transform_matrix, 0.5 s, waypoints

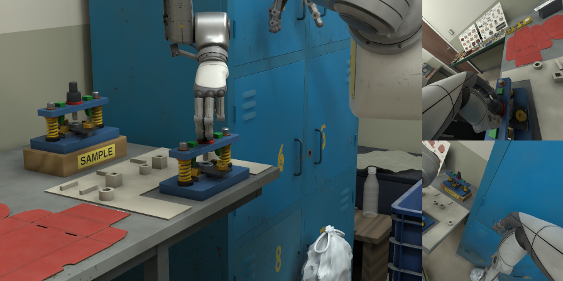R 288 -456 312, -11 12 -99, 94 -31 -14, 104, tips 9 -10 133, 25 112 135, 7 113 135, -11 113 131. L 435 -99 117, -1 1 -100, 21 -98 -1, 36, tips 14 -24 134, 26 -77 135, 7 -76 135, -11 -43 71. Camera 89 1317 466, 22 -94 -25, -97 -23 -1
right matrix: 0.327 0.939 -0.105 0.288 0.941 -0.314 0.122 -0.456 0.082 -0.139 -0.987 0.312; gripper: 0.104; thumb: 0.009 -0.010 0.133; index: 0.025 0.112 0.135; middle: 0.007 0.113 0.135; ring: -0.011 0.113 0.131
left matrix: 0.978 0.210 -0.005 0.435 0.210 -0.978 0.006 -0.099 -0.004 -0.007 -1.000 0.117; gripper: 0.036; thumb: 0.014 -0.024 0.134; index: 0.026 -0.077 0.135; middle: 0.007 -0.076 0.135; ring: -0.011 -0.043 0.071

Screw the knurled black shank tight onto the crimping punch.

right matrix: 0.327 0.939 -0.105 0.288 0.942 -0.314 0.122 -0.456 0.082 -0.139 -0.987 0.312
left matrix: 0.978 0.210 -0.005 0.435 0.210 -0.978 0.006 -0.099 -0.004 -0.007 -1.000 0.116; gripper: 0.012; thumb: 0.017 -0.048 0.128; index: 0.024 -0.063 0.133; middle: 0.006 -0.061 0.132; ring: -0.011 -0.043 0.068
